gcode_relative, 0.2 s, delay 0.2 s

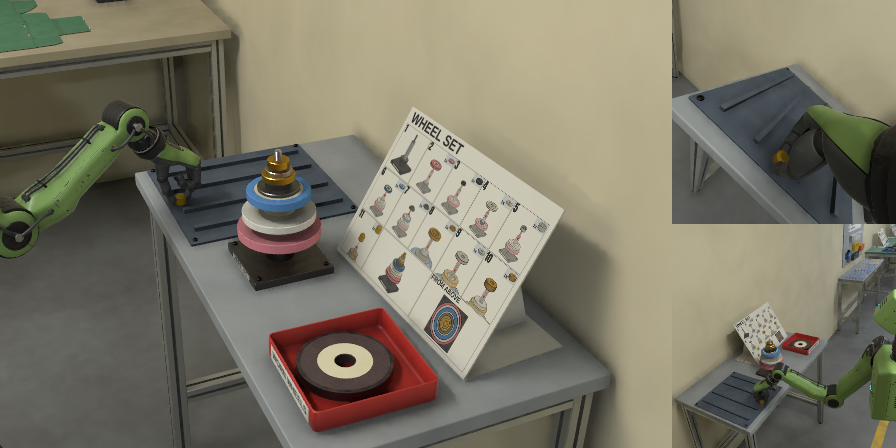R 627 -193 18, 0 0 -100, 99 -12 0, 8, tips 15 32 125, 15 65 126, 6 43 74, -10 40 66. Base. Camera -304 -1609 930, 60 62 -50, 73 -69 2

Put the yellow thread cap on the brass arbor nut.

G91 G1 X0.1 Y-0.1 Z5.4 A0.0 B0.0 C0.0 S0.0
M100 (thumb) 0.2 1.2 -0.3
M100 (index) 0.0 -1.6 -0.2
M100 (middle) 0.1 0.2 -2.6
M100 (ring) 0.0 0.1 -2.8
